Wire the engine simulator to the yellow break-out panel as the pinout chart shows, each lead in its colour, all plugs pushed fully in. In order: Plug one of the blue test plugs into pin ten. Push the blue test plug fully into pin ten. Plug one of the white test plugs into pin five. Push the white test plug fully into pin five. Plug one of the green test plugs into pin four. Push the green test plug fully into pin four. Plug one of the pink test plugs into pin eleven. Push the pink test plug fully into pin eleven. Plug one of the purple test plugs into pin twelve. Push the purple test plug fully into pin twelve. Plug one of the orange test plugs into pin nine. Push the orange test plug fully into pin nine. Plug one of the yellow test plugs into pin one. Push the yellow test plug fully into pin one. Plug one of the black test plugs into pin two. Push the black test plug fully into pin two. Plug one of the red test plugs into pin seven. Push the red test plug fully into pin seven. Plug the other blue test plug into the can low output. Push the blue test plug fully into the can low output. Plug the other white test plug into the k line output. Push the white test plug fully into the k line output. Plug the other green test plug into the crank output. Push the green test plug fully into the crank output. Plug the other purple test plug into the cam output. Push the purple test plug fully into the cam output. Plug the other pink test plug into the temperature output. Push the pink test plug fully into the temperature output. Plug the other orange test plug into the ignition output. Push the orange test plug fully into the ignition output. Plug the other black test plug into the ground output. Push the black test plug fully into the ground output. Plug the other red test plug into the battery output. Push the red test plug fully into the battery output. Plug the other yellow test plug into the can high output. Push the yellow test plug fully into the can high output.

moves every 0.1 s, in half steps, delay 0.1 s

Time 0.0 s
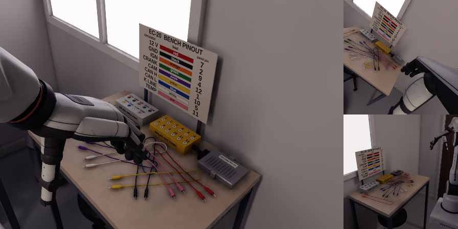C534 R468595343500600500566500575136t521485675i530648677m506649678r482650673l460647646e363560359

hold
Ri499500500m500497500
Ri497500500m500473498r500485502l500497502
Ri494500500m501438479r501441491l502469509
Ri493500499m502425446r502417458l509424494
Rm503448440r503434425l510416453
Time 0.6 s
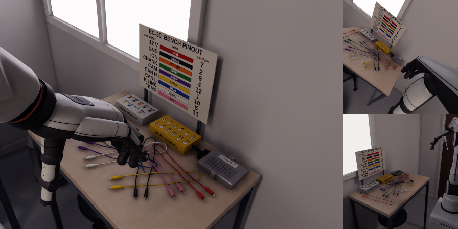C534 R468595343500600500566500575116t521484675i525648677m506597664r483603669l462623654e363560359

Rm502480460r501473440l505452435
Rr501495474l502489452
R498500502m500499492r501500497l500500484
Ri500501500m500500494r501500494l501500494
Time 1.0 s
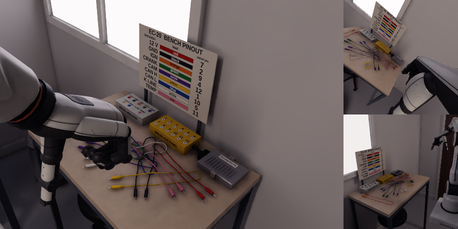C534 R468594343500600500566500575097t521484675i522643678m509562611r485557600l469555589e362560359

R500496500t500506501i500496500
R500494500t500511501i500490500
Rt500514501i500488500
Rt500513500i500489500
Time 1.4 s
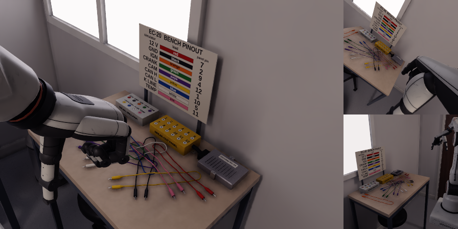C534 R469594343500600500566500575087t522491676i522637678m509562606r486557594l470555585e363560359

Rt500512500i500488500
Rt500512500i500489500
Rt500512500i500489500
Rt500511500i500488494
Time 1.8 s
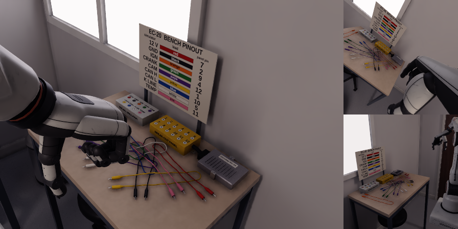C534 R468594343500600500566500575060t522510677i522620678m509562606r486557594l470555585e363560359

R498498502t500509498i500488488
Rt500509492i501489480
Rt501510484i502490485
R498498500t500506488i502490492
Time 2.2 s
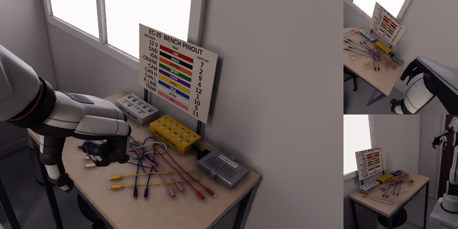C534 R468594343500600500566500575036t522524671i523602660m509562606r486557594l470555585e363560359

Rt500504491i501490499
Rt501507492i501488500
Rt502512494i501495500
R498494502i501494499
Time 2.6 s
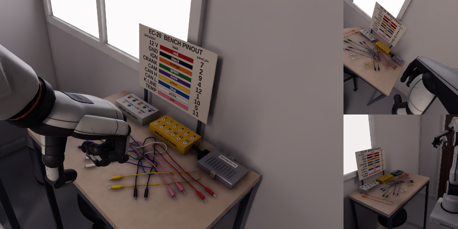C534 R468594343500600500566500575021t523533657i525589657m509562606r486557594l470555585e363560359

R498484502t501507499e500486500
R498472502t500506500i500497500e500470500
R500462500t500498499i500499500l500500499e500460500
R500452500t501505497i501492497m500500497r500500498l500501498e502458500
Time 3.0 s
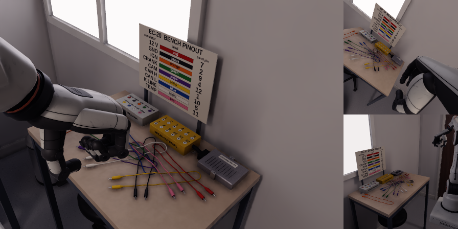C534 R468589343500600500566500575009t524543655i525585657m509562606r486557594l470555585e363555359

R498448500t500502500i500499500m500501500r500501500l500501500e502458500
R498450502t500505501m500500501r500500501l500500501e502458500
R498456500t500505499i500498499m500500501r500500499l501500500e502458500
R500460500t501513495i502488494m500500496r500500496l501500496e500460500
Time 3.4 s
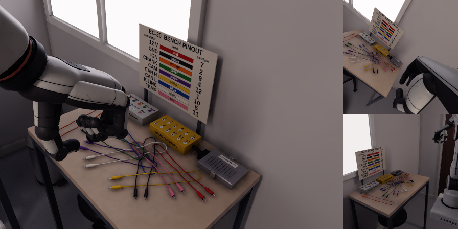C534 R468578344500600500566499575005t524546654i526584656m509562605r486557594l469556585e363546359

R500460500t500501501i500502501m500500501r500500501l501500500e500460500
R498460502m500500502r500500502l500500502e500460500
R498460502e498460500
R498460500e500460500
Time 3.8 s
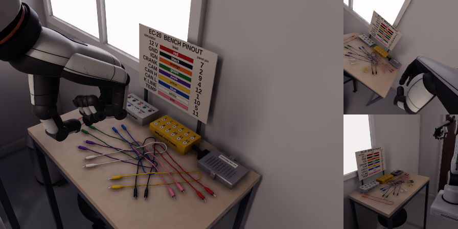C534 R468570343500600500566500575002t525549655i526584657m509562605r486557594l470556585e363537359

R498462500t500499500e500460500
R498460500e500460500
R500462502e498460500
R500470502e496458503
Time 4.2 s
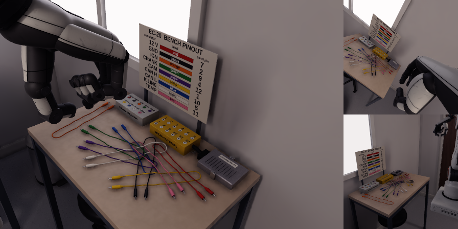C534 R468561343500600500566500575004t524548655i526585657m509562605r486557594l470556585e363528359

R498486502e496474503
hold
hold
hold
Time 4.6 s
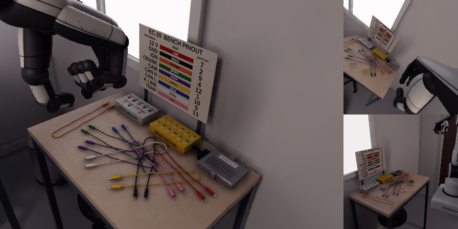C534 R468559343500600500566500575004t524548655i526585657m509562605r486557594l470556585e362525359

hold
hold
B505497500
B515491500
B526484500
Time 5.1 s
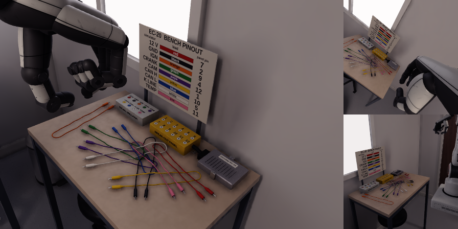C534 R469558344501600500566499575004t524548655i526585657m509562605r486557594l470556585e365525360

B530482500
R504500501 B525485500
B512493500
hold
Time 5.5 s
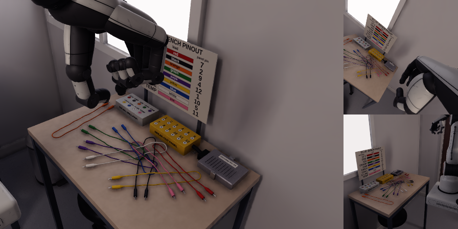C534 R483559348500600500566500575004t524548655i526585657m509562605r486557594l470556585e377525364

hold
hold
hold
hold
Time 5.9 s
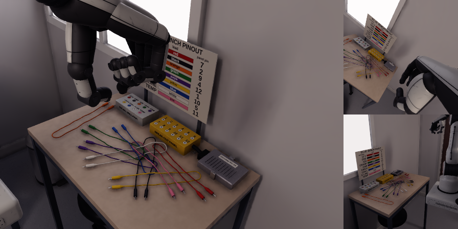C534 R482558348500600500566500575004t524548655i526585657m509562605r486557594l470556585e376525364

hold
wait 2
R500500502
R500504502498502502500
R502510502
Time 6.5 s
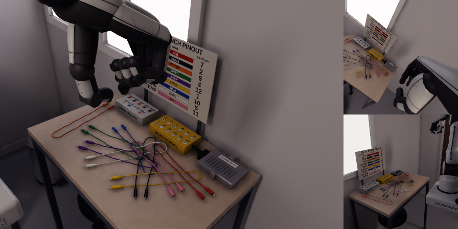C534 R482558348500600500566500575004t524548655i526585657m509562605r486557594l470556585e376525364

R507516503496504503500
R509522504497506505500
R511528506495508507500
R513534506493508507500
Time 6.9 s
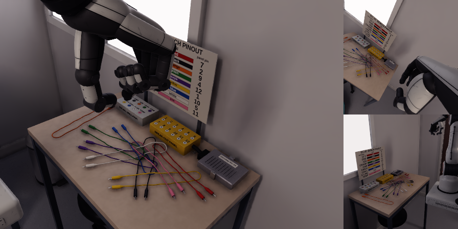C534 R484563348497600498569504573004t524548655i526585657m509562605r486557594l470556585e377525364

R516538509493510507500
R518540511491512508500
R521546512491512508500
R521550514489512506500
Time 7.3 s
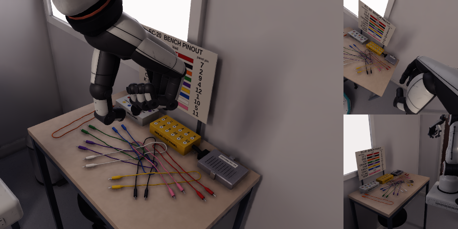C534 R487572350489599493574513566004t524548655i526585657m509562605r486557594l470556585e379525364

R523554516489514504500
R524554520489514504500
R527558523486514503500
R530560527486514501500
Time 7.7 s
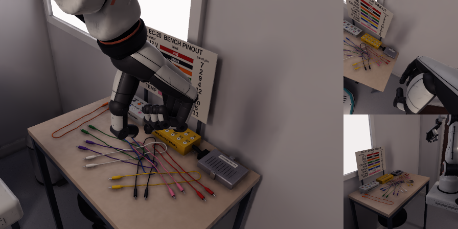C534 R492584353483597486579522557004t524548655i526585657m509562605r486557594l470556585e381526365

R531562533485514499500
R532562537485512497500
R533562543484512493500
R534562548486510490500
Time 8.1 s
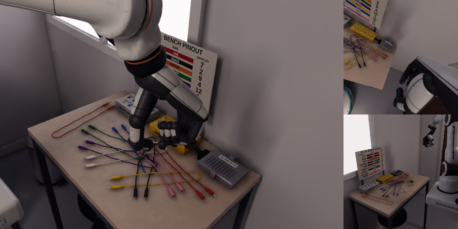C534 R498596358480596478584528547004t524548655i526585657m509562605r486557594l470556585e384526366

R535560556488508488500
R535560565491508483500
R530558574492506481500
R526556583496502480500
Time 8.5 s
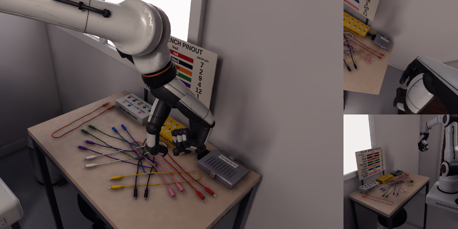C534 R507609370485594471589526537004t524548655i526585657m509562605r486557594l470556585e387527368

R526556595498498480500
R520556604502496479500
R511552610506494478500
R504552615510492478500
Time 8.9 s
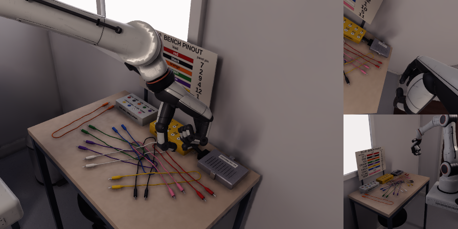C534 R513623393499595469592513537004t524548655i526585657m509562605r486557594l470556585e389527373

R501550612513492481500
R499550602517494484500
R497548592520496486500
R492548587520496490500
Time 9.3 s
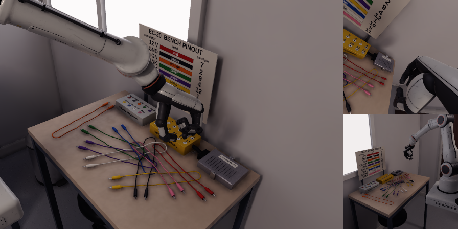C534 R514635416512597478591499541004t524548655i526585657m509562605r486557594l470556585e392529378

R486546588521494494500
R479546590522494496500
R468546590524492497500
R461546591525490501500
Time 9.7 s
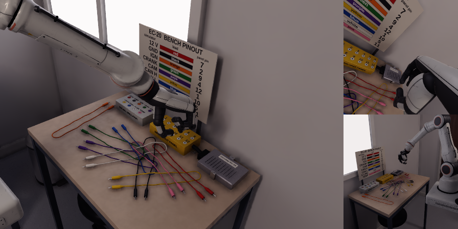C534 R511645437516598493589489544004t524548655i526585657m509562605r486557594l470556585e396530383

R454544586523490504500
R447544584524490508500
R440542581524490510500
R435542576523490512500
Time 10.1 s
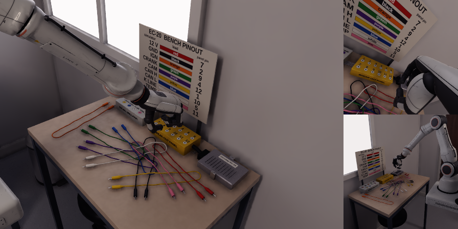C534 R502654454512599508586485548004t524548655i526585657m509562605r486557594l470556585e398532386

R430540571521488514500
R427538565518488517500
R429534554518490517500
R430532548516490517500
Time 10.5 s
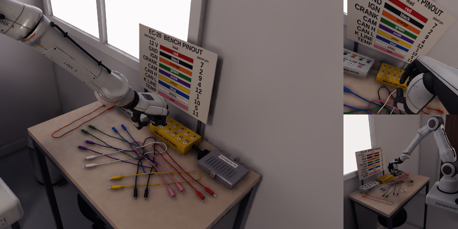C534 R487662471502598522584487553004t524548655i526585657m509562605r486557594l470556585e400534391

R433528542514490518500
R434524537511492516500
R439522530511494516500
R443518523509494517500
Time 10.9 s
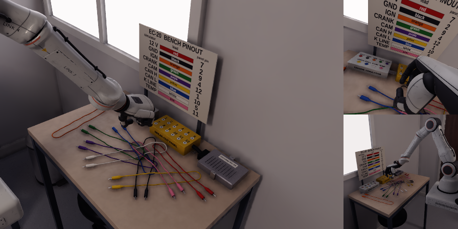C534 R472669481488595530581492557004t524548655i526585657m509562605r486557594l470556585e402536395

R450514518507494515500
R456512517506494511500
R463510511504494509500
R471508508504496509500
